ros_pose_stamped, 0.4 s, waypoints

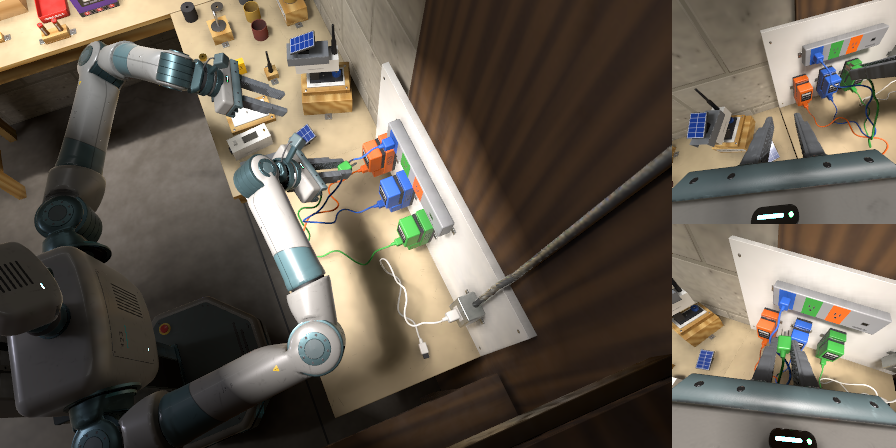R 691 150 299, 73 15 -67, 20 -98 0, 24. L 614 368 318, 75 -16 -64, -21 -98 0, 39. Base. Camera 522 -335 1278, 10 34 -93, 93 -37 -3
right_pose: {position: {x: 0.6912, y: 0.1500, z: 0.2989}, orientation: {x: -0.908, y: -0.094, z: -0.406, w: 0.041}}
right_gripper: {position: 0.0238}
left_pose: {position: {x: 0.6144, y: 0.3676, z: 0.3177}, orientation: {x: 0.901, y: -0.094, z: 0.421, w: 0.045}}
left_gripper: {position: 0.0388}
base: {forward: 0.0000, left: 0.0000, turn_left: 0.000}

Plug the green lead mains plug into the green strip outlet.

right_pose: {position: {x: 0.7613, y: 0.1161, z: 0.2751}, orientation: {x: -0.912, y: -0.002, z: -0.410, w: 0.001}}
right_gripper: {position: 0.0000}
left_pose: {position: {x: 0.6144, y: 0.3683, z: 0.3173}, orientation: {x: 0.901, y: -0.094, z: 0.421, w: 0.045}}
base: {forward: -0.0002, left: 0.0000, turn_left: 0.000}
